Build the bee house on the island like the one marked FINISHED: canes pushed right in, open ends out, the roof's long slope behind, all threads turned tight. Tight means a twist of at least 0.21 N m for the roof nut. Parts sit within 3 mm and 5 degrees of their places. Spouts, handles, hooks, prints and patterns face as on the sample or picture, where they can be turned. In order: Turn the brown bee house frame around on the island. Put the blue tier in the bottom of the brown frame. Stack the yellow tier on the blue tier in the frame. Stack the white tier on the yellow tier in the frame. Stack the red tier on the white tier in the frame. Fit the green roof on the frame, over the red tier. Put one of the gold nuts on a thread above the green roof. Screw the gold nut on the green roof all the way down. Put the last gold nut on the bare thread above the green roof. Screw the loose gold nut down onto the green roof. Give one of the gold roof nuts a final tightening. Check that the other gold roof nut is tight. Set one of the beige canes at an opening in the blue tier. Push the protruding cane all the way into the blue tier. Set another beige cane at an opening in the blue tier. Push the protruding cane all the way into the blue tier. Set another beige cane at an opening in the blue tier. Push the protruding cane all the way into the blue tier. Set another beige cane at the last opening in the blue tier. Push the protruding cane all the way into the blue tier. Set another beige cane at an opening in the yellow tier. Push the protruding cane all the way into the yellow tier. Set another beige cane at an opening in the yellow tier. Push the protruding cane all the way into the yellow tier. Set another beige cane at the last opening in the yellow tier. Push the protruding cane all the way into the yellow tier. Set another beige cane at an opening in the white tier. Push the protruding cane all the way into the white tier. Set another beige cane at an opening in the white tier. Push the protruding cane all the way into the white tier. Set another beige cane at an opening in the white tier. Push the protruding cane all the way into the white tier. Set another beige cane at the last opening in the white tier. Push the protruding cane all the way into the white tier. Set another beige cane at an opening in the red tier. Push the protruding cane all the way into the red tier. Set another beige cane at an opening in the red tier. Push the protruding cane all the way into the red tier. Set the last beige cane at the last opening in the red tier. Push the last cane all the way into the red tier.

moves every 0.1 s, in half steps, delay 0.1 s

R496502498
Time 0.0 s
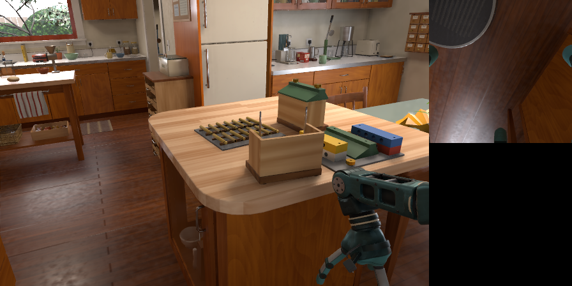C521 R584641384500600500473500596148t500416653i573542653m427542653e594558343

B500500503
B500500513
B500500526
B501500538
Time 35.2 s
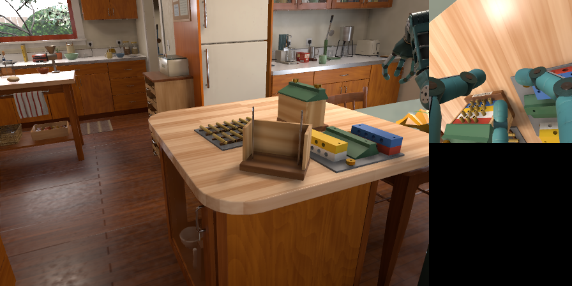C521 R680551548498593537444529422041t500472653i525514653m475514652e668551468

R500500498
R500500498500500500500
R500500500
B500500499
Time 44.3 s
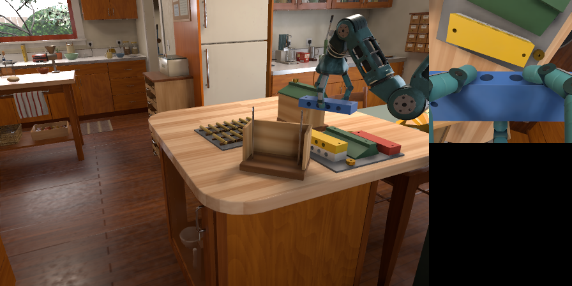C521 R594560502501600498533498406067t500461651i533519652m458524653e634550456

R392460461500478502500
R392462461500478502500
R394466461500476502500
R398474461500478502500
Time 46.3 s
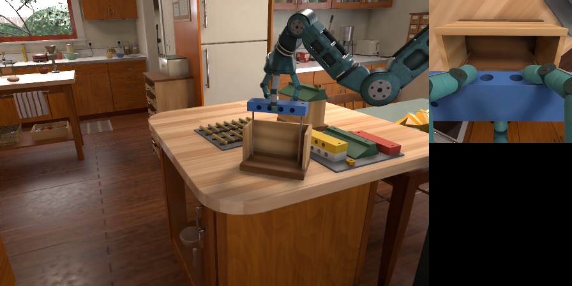C521 R554558486499600499559499419067t500461651i533519652m458524653e613540452

hold
R500516500
R500536500
R500562498
R500580498
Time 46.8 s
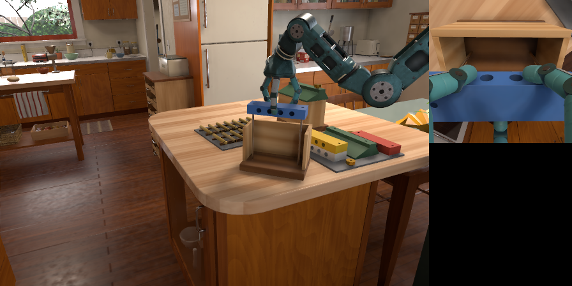C521 R554563486499600499559500419067t500461651i532519652m458524653e616543451

R500588500
R500590500
R500590500
R500588500
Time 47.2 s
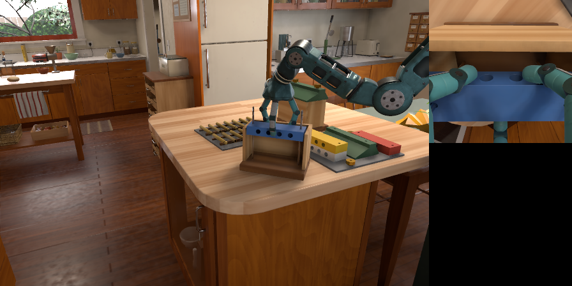C521 R554583486499600498559499419067t500461651i532519652m458524653e622547448

R500578500
R502568500
R502548500
R502530498
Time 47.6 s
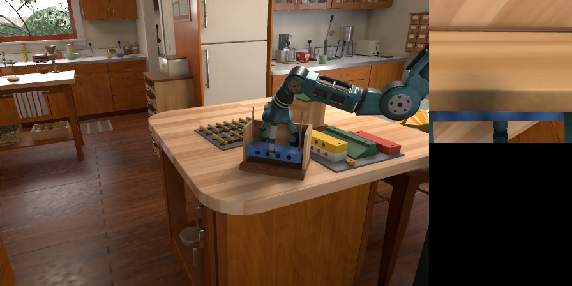C521 R554599486499600498559499419067t500461651i532519652m458524653e625549447

R500512500
hold
hold
Rt500503499i493496498m515491497
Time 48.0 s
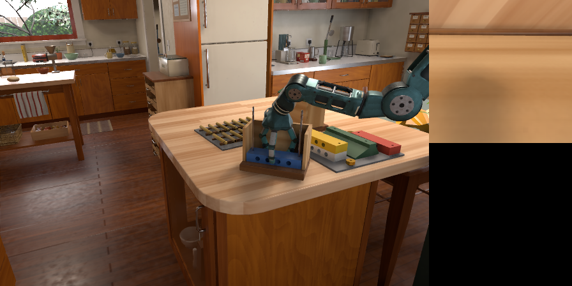C521 R554601486499600499559500419067t500461651i532519651m458524653e625549447

Rt500498501i499500500m509495499
Rt500493501i507504501m503499500
Rt500491501i509505501m501500500
Rt500491501i510506501
Rt500494500i508504500
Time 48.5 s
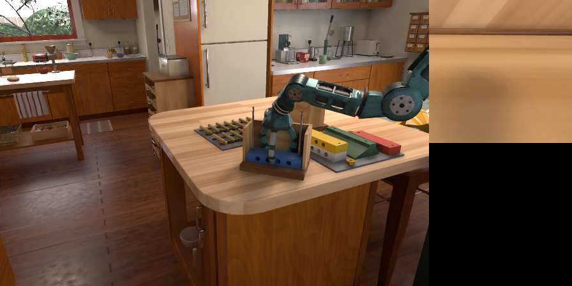C521 R554602486499600499559500419079t500453653i540523653m458525653e625549447

R500500500t500497500i504502500m500500499
R500496500t500494500i506503500m495503500
R500494500t500489500i509505500m488507499
R500488502t500488500i510506500m487507500
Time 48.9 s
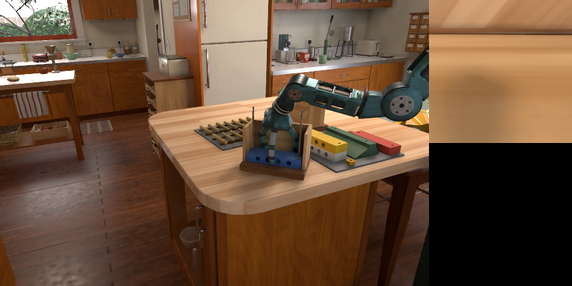C521 R554601486499600499559500419092t500445653i547527653m453527653e625549447

R500486500m492505500
R500488500
R500492500t500499500
R500494500
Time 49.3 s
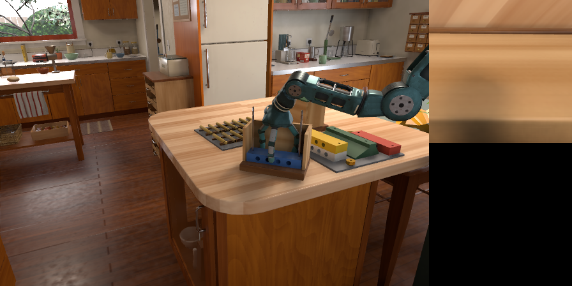C521 R554599486499600499559500419109t500437653i554531653m445532653e625549447

R500494500
R500490500
R500482500
R500476500
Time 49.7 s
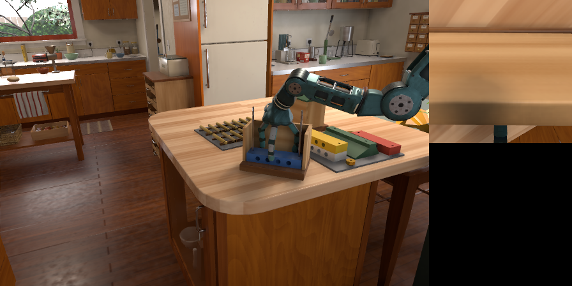C521 R554596486499600499559500419109t500437653i554531653m445532653e625549447

R500474500
R500472500
R500472500
R500472500
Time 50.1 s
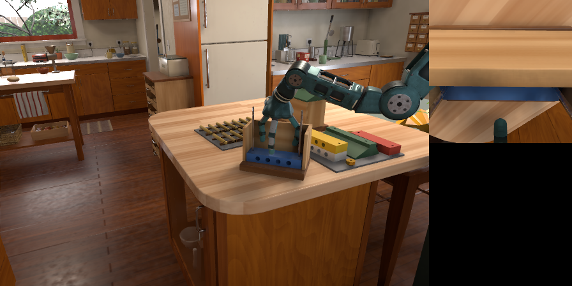C521 R554590486499600499559500419109t500437653i554531653m445532653e624548447

R500472500
R500472500
R500472500
R500474500
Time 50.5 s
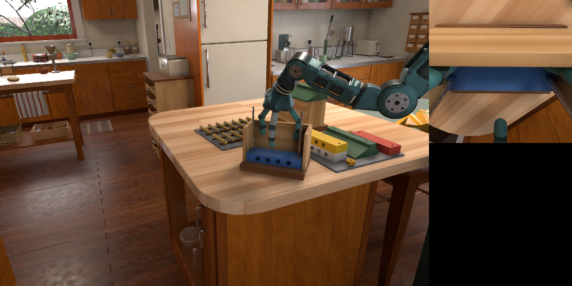C521 R554584486499600499559500419109t500437653i554531653m445532653e622547448

R500476498
R500478500
R502476500
R508460500500502500500
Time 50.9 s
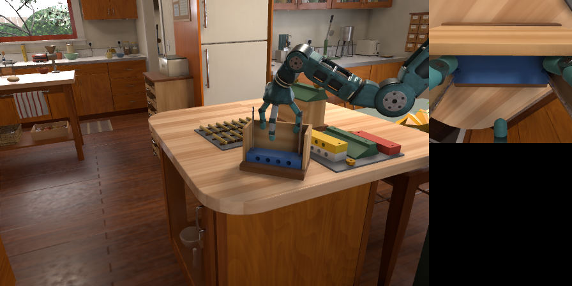C521 R554579486499600499559500419109t500437653i554531653m445532653e621547449

R516444502500506500500
R534450512500514502500
R556466523500522502500
R580482539498530502500
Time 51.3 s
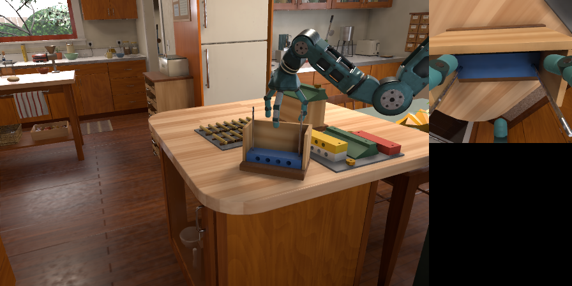C521 R561569489497600499551501414109t500437653i554531653m445532653e622547450

R597492553496538502500
R607500559496540500500
R607506557498540498500
R599518549500538498500
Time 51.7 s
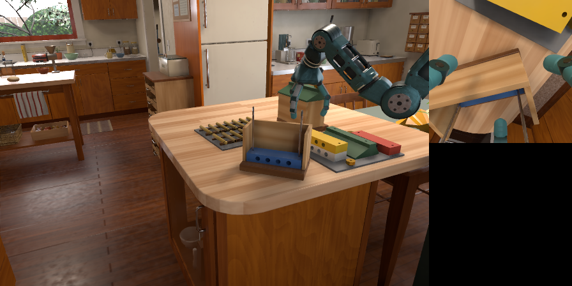C521 R583569501495600498524499403109t500437653i554531653m445532653e632551453

R590534539500536496500
R580556527502532494500
R572574519502528492500
R552574511502520494500
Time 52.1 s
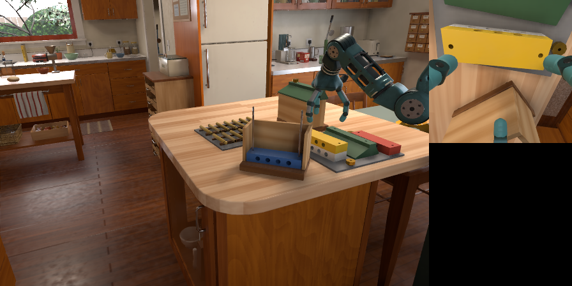C521 R601580507498600499499499400109t500437653i554531653m445532653e643555450

R530564506502512496500
R512544502
R502524500
R500510500
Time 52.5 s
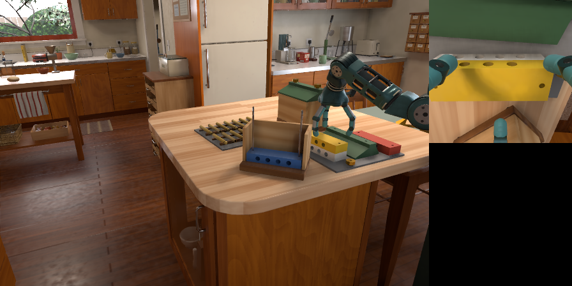C521 R606590508500600500494500400109t500437653i554531653m445532653e647557447

hold
R500500500
hold
R498502500t500503500i498499500m502499500
R498512500t500506500i496498500m504498500
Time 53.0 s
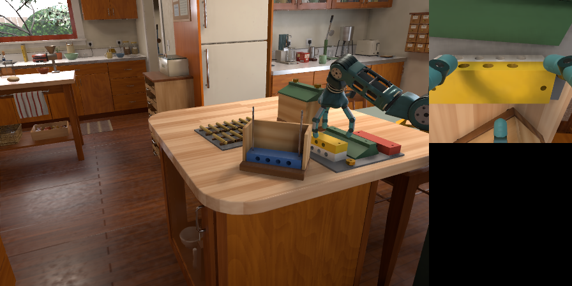C521 R605591508500600500494500400109t500438653i554531653m445532653e647557447

R498522500t500505500
R498530498i496498500m504498500
R498532498i496498500m504498500
R500524500t500501500i496498500m504498500
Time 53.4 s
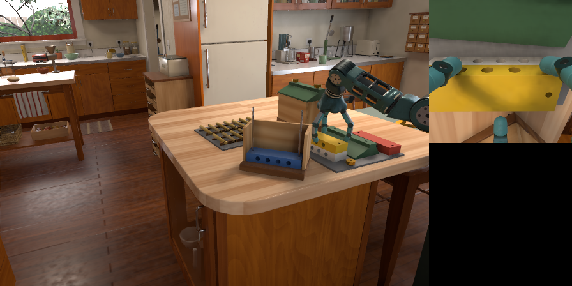C521 R605597508500600500494500400099t500443653i550529652m450529652e648557445

R500512500t500502500i496498500m504497500
R500506500t500503500i496498500m504497500
R500502500t500503500i496498500m504497500
Rt500504500i496498500m504497500
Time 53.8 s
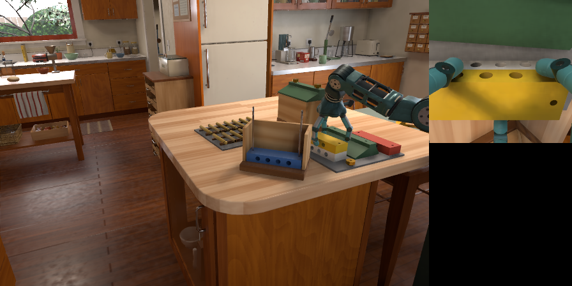C521 R605598508500600500494500400090t500445653i545526652m455526652e649557445

Rt500504500i496498500m504497500
Rt500505500i496498500m504497500
Rt500505500i496497500m504498500
Rt500505500i496497500m504498500
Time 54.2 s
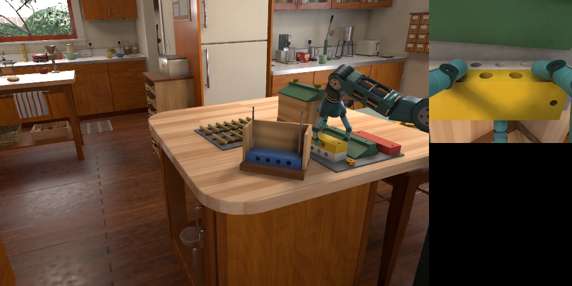C521 R605598508500600500494500400080t500451653i541524653m459524653e649557445

Rt500505500i496497500m501500500
Rt500505500i501500500
Rt500505500
Rt500505500
Rt500505500
Rt500501500i499499500
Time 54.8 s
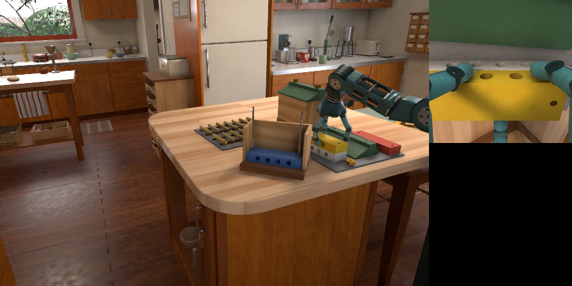C521 R605598508500600500494500400076t500457653i541524653m458524653e649557445

Rt500504499i493496499m507496499
Rt500508498i487493498m513492498
R500496500t500512497i485491497m517491497
R500492500i489494497
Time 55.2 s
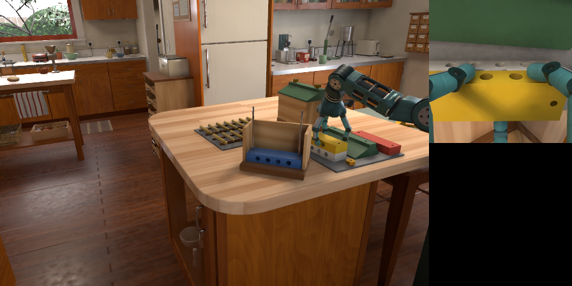C521 R605598508500600500494500400069t500460652i535520652m458524653e649557445

R500484500t500511497i488493497m518490496
R500480500t500509498
R500480500
R500480500i491495498
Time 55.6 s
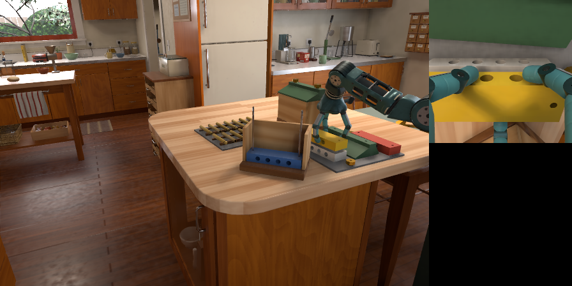C521 R605595508500600500494500400065t500463651i532519651m458524653e648557446

R498470500
R494458498500498500500
R480440492500492500500
R464424486500484500500i491496497
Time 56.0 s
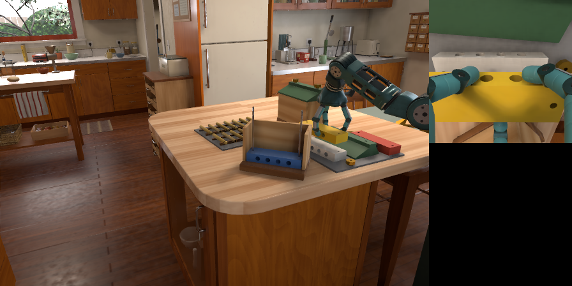C521 R603586507500600500497500400065t500464651i532518651m458525653e645556448

R442416477500476500500i491497497
R424414469498468500500i491497498
R412418463498464500500i491497498
R408422461498462500500i491497498
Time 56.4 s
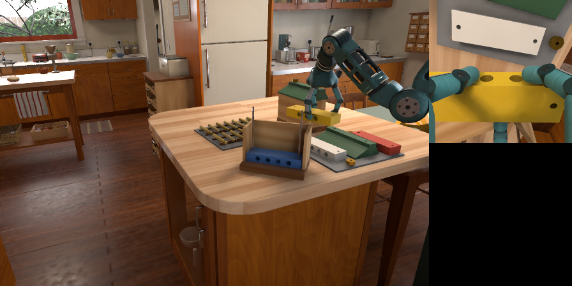C521 R588567501500600500519500402065t500464651i532518651m457525653e632551453

R406426461498462500500i491498498
R406430459500462500500i491498498
R411444451500464500500i490498498
R417460447500468502500i490498498
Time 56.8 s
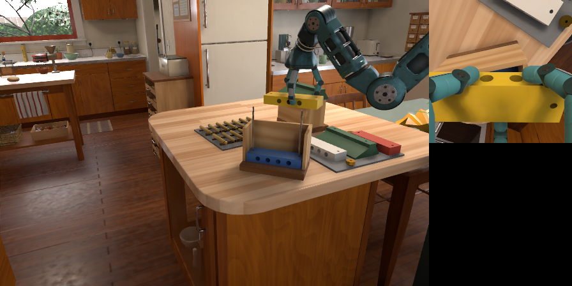C521 R568553492501600500546499411065t500464651i532518651m457525653e616542455

R436484453500474502500i490499498
R458502466502482502500i490499498
R478512482i490499498
R494512494500498502500i490499498
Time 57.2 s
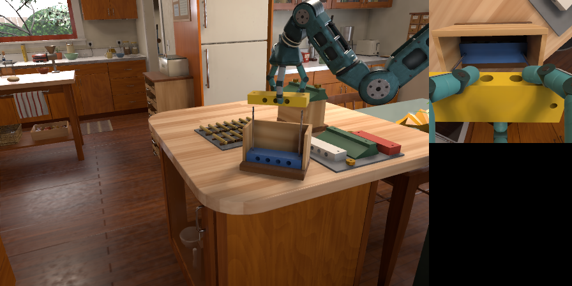C521 R557552484501600501558500418065t500464651i532518651m457525653e612540451

R500508500i490499498
Ri490500498
Rt500506499i490500498
Ri490500498
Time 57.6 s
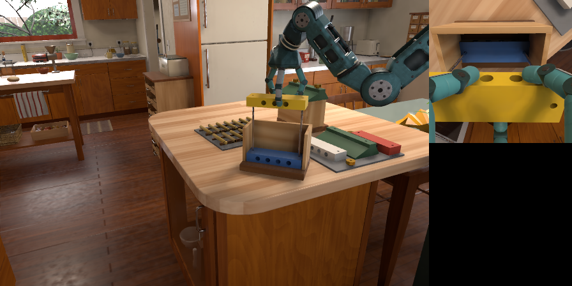C521 R557553484500600501558500418065t500464652i532518651m457525653e612540451

R502500500i490500498
R504508502498498502500i490500498
R504514502496498504500i490500498
R502518502i490501498
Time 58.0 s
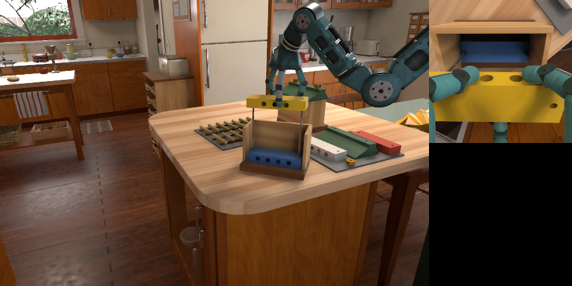C521 R558555484499600499559500419065t500464652i532518651m457525653e614541451

R500518500i490501498
R500512500i490501498
R500504500500500502500i490501498
Ri490501498
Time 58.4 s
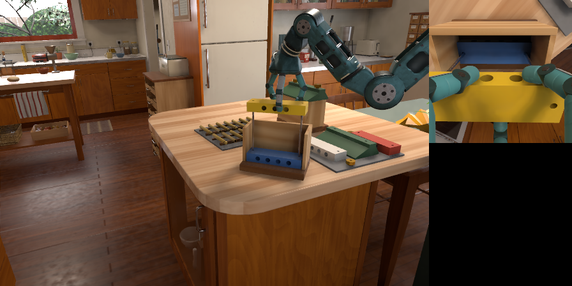C521 R557558484498600499558500419065t500464652i532518651m457525653e615542451

Ri490501498
Ri490501498
Ri490502498
R500506498i490502499
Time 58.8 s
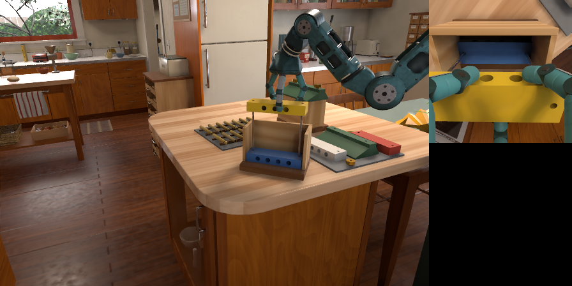C521 R558558485498600499558500419065t500464652i532518651m457525653e616543451

R500518498i490502499
R500538500i490502499
R500558500t499506498i490502498
R500574500t499505499i490502498
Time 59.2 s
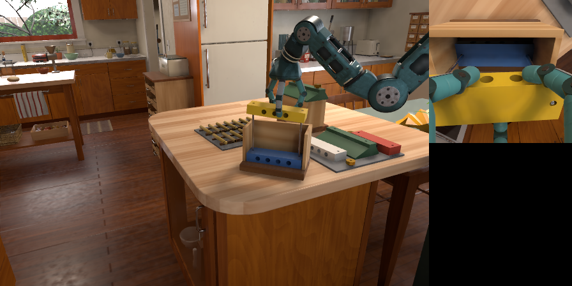C521 R558566484498600499558500419065t500464652i532518652m457525653e619545449

R500580500t499505499i491502498
R500580500t499505499i491502498
R500578500i491502498
R500570500t499505498i491502498
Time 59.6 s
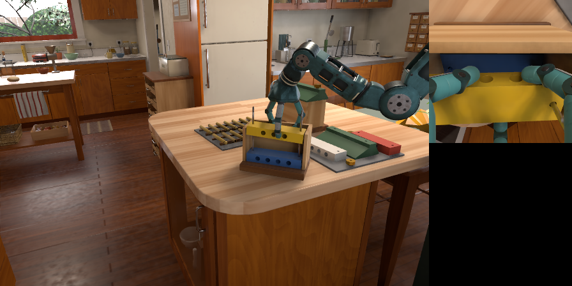C521 R558583484498600498558500419065t500464652i531518651m457525653e625549447

R500560498i491502499
R500544498i491502499
R500530500t499505499i491502499
R500518500t499505499i491502498
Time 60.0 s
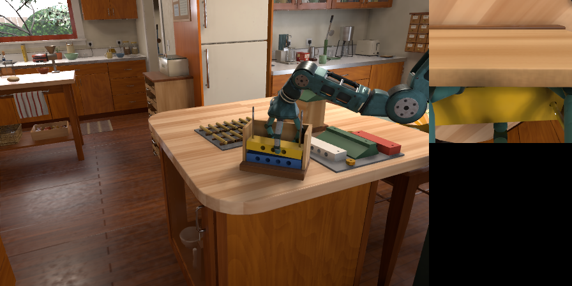C521 R558593484498600498558500419065t500464651i531518651m457525653e628551446

R500508500t499505499i491502498
Rt499505499i491502499
Rt499505499i492502499m520490496
Rt499505499i492502499m520490496
Rt500502500i496501500m510495499
Rt500500499i499500500m500500501
Rt500499500i501500500m499500500
Rt500498500i502501500m499501500
Rt500497500m499500500
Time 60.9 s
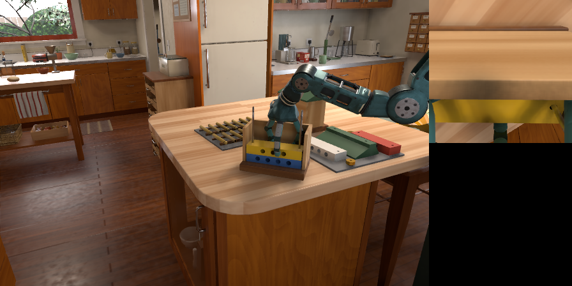C521 R558594485498600498558500419068t500463652i532519651m455526653e628551446

Rt500497500i503502500m499501500
Rt500489501i509505501m496503500
Ri511506501
R500498500i508505501m499501500
Rt500497500
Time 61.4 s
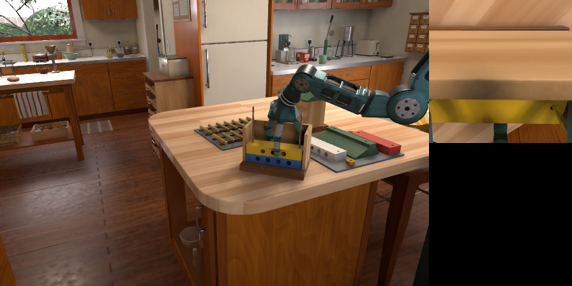C521 R558594484498600499558500419084t500453653i541524652m451528653e628551445

R500496500t500493500i506503501m496502500
R500494500t500488500i510506501m491505500
R500490500t500487500i511506500m490506500
R500486500m494503500
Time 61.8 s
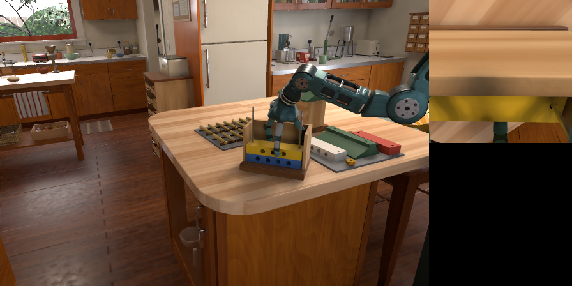C521 R558593484498600499558500419100t500443653i549528653m447531653e628551446

R500488500m499500499
R500492500m502499500
R500494500m503498500
R500494500m502499500
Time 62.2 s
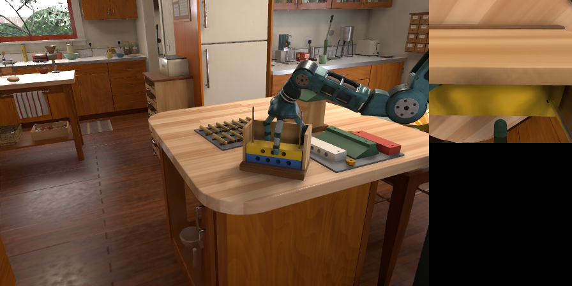C521 R558591484498600499558500419110t500437653i554531652m444532653e628551446

R500488500
R500478500
R500472500
R500472500
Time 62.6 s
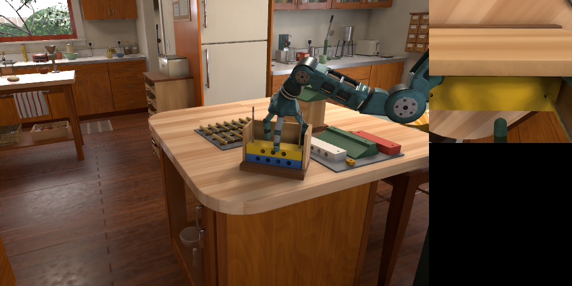C521 R558588484498600499558500419109t500437653i554531652m446531653e627550446

R500472500
R500472500
R500476500
R500480500
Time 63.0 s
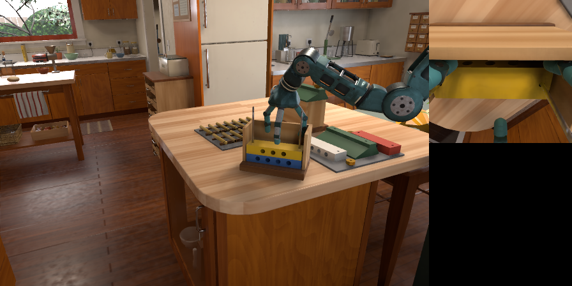C521 R558582484498600499558500419109t500437653i554531652m446531653e625549447

R502464502500502500500
R506440506500506500500
R518440516500512500500
R532454528498518500500
